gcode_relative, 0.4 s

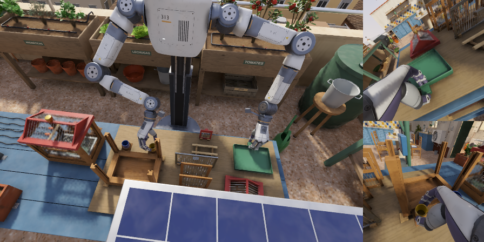R 520 -60 88, 33 38 -86, 77 -64 0, 29, tips 16 23 125, 24 67 126, 6 68 125, -10 43 56, -22 42 50. L 391 478 33, 9 -14 -99, -99 -5 -9, 24, tips 15 -26 124, 24 -65 126, 6 -66 125, -10 -40 64, -21 -39 58. Base. Camera 939 132 923, -59 -6 -81, -14 99 3

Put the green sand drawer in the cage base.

T1 G91 G1 X0.0 Y0.0 Z0.0 A0.0 B0.0 C0.0 S31.5
T1 M100 (thumb) -0.6 -16.1 3.3
T1 M100 (index) 1.2 10.5 2.0
T1 M100 (middle) 0.2 8.3 2.0
T2 G91 G1 X0.7 Y0.1 Z15.6 A0.0 B0.0 C0.0 S9.4
T2 M100 (index) 0.1 1.0 -0.4
T2 M100 (middle) 0.0 1.3 -0.7
T2 M100 (ring) 0.1 0.0 -4.3
T2 M100 (little) 0.5 0.0 -2.4
